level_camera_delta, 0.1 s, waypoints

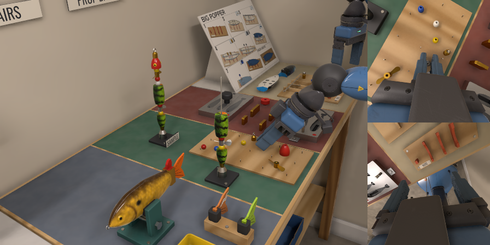R 494 367 1065, 0 100 0, 80 0 60, 94. L 178 463 772, -59 79 18, 29 0 96, 12. Base. Camera 489, -3 46 89, 100 6 0

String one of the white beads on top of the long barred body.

R500500500 L499461499501499501496
